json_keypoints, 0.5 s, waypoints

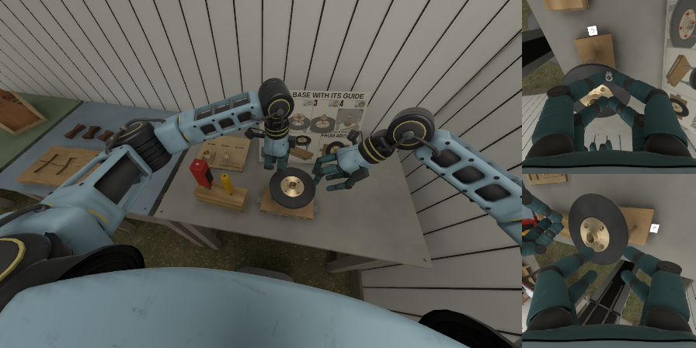R 405 -118 228, -5 46 -89, 3 -89 -46, 35, tips 18 -26 130, 19 26 131, -19 25 131, -19 -25 131. L 449 14 207, -2 -11 -99, 99 -16 0, 9, tips 19 12 130, 19 -13 130, -19 -7 131, -19 5 131. Base. Head 10 57. Camera 123 11 651, 53 10 -84, 17 -98 0
{"right": {"points": [411.0, -173.5, 334.2, 403.8, -93.9, 240.6, 405.4, -142.5, 215.2], "thumb": [18.2, -25.5, 130.5], "index": [18.6, 25.6, 131.0], "middle": [-18.6, 25.2, 130.8], "ring": [-18.6, -25.2, 130.9]}, "left": {"points": [451.3, 27.8, 326.2, 463.1, 11.7, 206.9, 434.5, 16.5, 207.0], "thumb": [18.8, 12.4, 129.9], "index": [18.6, -12.8, 129.9], "middle": [-18.6, -7.4, 130.8], "ring": [-18.6, 5.3, 130.8]}, "base": [0.0, 0.0, 0.000], "head": [0.176, 0.996]}

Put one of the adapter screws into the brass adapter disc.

{"right": {"points": [391.6, -232.8, 315.8, 372.4, -138.0, 239.8, 414.7, -163.6, 216.7], "thumb": [18.2, -25.4, 130.5], "index": [18.6, 25.3, 130.9], "middle": [-18.6, 24.6, 130.6], "ring": [-18.6, -25.4, 130.9]}, "left": {"points": [412.1, -31.1, 322.0, 422.3, -47.9, 202.9, 395.4, -42.0, 202.9], "thumb": [18.8, 11.9, 129.8], "index": [18.6, -11.9, 129.7], "middle": [-18.6, -2.5, 128.8], "ring": [-18.6, 0.3, 128.6]}, "head": [0.174, 0.995]}
